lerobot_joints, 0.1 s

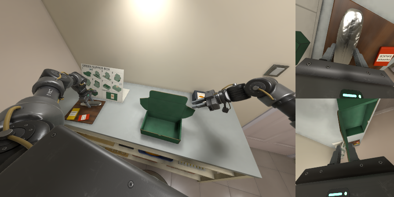R joints 78 28 -77 77 -64 25 45, 581 -67 1105, -13 73 -67, -99 -14 3, 24. L joints 74 60 -127 39 -46 31 -161, 423 736 886, 0 0 -100, -92 -40 0, 56. Torso joints 877. Base. Camera 123 34 1572, 61 28 -74, 42 -91 0
{"right_j1.pos": 77.8, "right_j2.pos": 27.8, "right_j3.pos": -76.6, "right_j4.pos": 77.3, "right_j5.pos": -64.0, "right_j6.pos": 24.9, "right_j7.pos": 44.9, "right_grip.pos": 22, "left_j1.pos": 73.7, "left_j2.pos": 59.5, "left_j3.pos": -127.3, "left_j4.pos": 39.3, "left_j5.pos": -45.9, "left_j6.pos": 30.6, "left_j7.pos": -161.2, "left_grip.pos": 51, "t1.pos": 877.4, "forward.pos": 0.0, "left.pos": 0.0, "turn_left.pos": 0.0}

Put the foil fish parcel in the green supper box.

{"right_j1.pos": 77.7, "right_j2.pos": 27.8, "right_j3.pos": -76.6, "right_j4.pos": 77.4, "right_j5.pos": -64.0, "right_j6.pos": 24.9, "right_j7.pos": 44.9, "right_grip.pos": 22, "left_j1.pos": 76.0, "left_j2.pos": 60.8, "left_j3.pos": -127.4, "left_j4.pos": 41.6, "left_j5.pos": -47.4, "left_j6.pos": 29.2, "left_j7.pos": -161.7, "left_grip.pos": 50, "t1.pos": 877.7, "forward.pos": 0.1, "left.pos": 0.0, "turn_left.pos": 0.0}
